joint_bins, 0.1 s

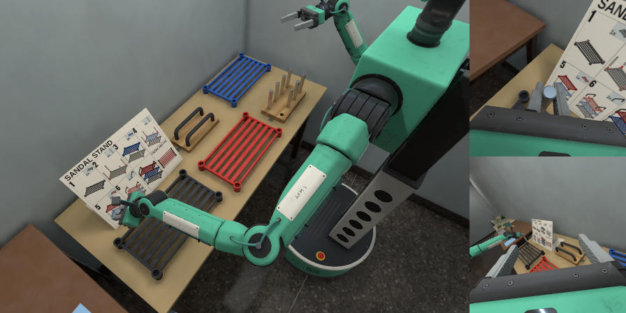R joints 19 28 -3 132 -103 64 -4, 518 -138 500, 50 86 -15, 82 -52 -24, 110. L joints -2 62 -3 75 -149 32 44, 575 788 178, 67 44 -60, 56 -83 2, 19. Torso joints 719. Base. Camera 9 816 1074, 37 -44 -82, -77 -64 0

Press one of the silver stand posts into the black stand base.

128 128 128 128 128 128 128 255 128 128 128 127 127 128 128 1 128 128 128 128
